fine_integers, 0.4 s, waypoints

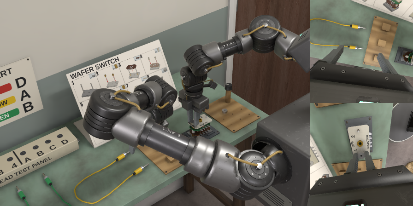R 548 35 88, 0 1 -100, -99 -11 0, 21. L 520 273 130, 41 1 -91, 3 -100 0, 100. Base. Camera -419 842 1120, 67 -44 -60, -58 -81 -6
54837,3484,8793,-23326,20966,27,2061,52044,27257,12967,-30629,-396,-6536,10014,0,0,0

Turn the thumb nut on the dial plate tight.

54766,3525,8852,-10058,29725,-29,1551,52036,27238,12970,-30626,-394,-6539,10014,-5,0,0
